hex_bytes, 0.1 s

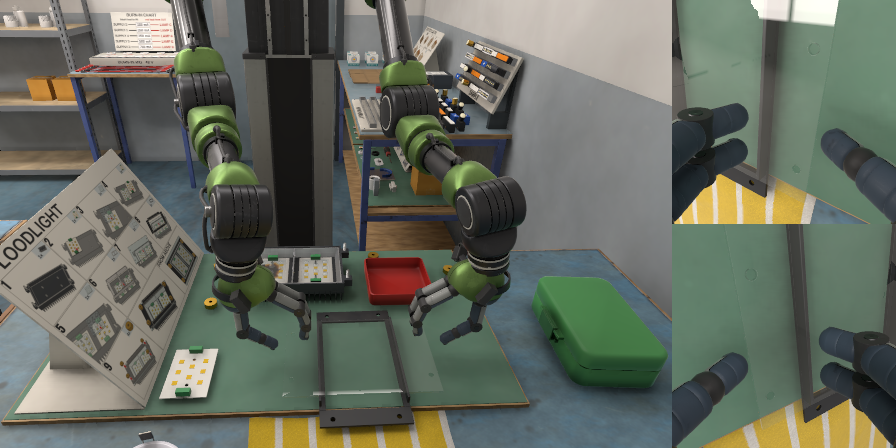R -75 508 520, 50 87 2, 86 -50 4, 42, tips 0 -30 145, 12 29 147, -12 29 146. L 166 507 532, -50 86 -3, 86 50 4, 43, tips 0 31 146, 12 -29 146, -12 -29 146. Base. Camera 1347, 1 50 87, 100 -1 0

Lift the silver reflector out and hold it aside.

7FF8337A9800800800AA98008008008008008008008008008047CD7AB800800800A95800800800800800800800800800800800800
